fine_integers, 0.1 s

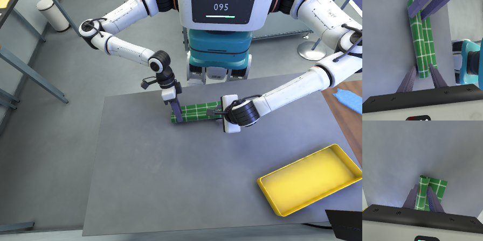R 427 -120 30, 31 23 -92, -90 -25 -36, 31. L 393 48 31, -41 -27 -87, -85 -23 48, 46. Base. Camera 751 37 694, -41 -20 -89, -22 97 -11
42676,-12027,3034,-22212,16359,-1554,3130,39297,4780,3105,21364,-15664,-2501,4574,0,0,0

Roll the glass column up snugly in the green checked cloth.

42186,-11989,2800,-21101,15367,-2806,4128,38971,4594,2739,21360,-15661,-2510,2674,-13,-1,2
